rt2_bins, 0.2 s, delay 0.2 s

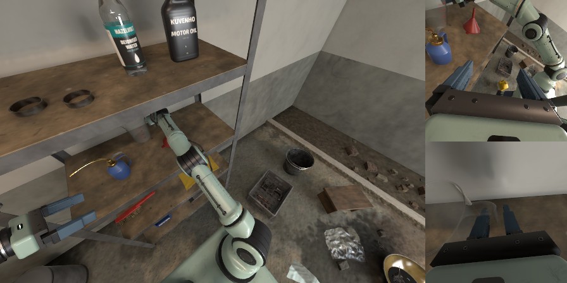R 748 -149 1041, 79 9 -60, 12 -99 0, 31. L 334 182 1172, 18 -87 -45, -92 -31 23, 94. Camera 16 -47 1612, 50 -39 -77, -61 -79 0

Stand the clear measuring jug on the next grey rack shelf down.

0 128 128 128 128 128 128 254 128 128 128 128 128 128 0
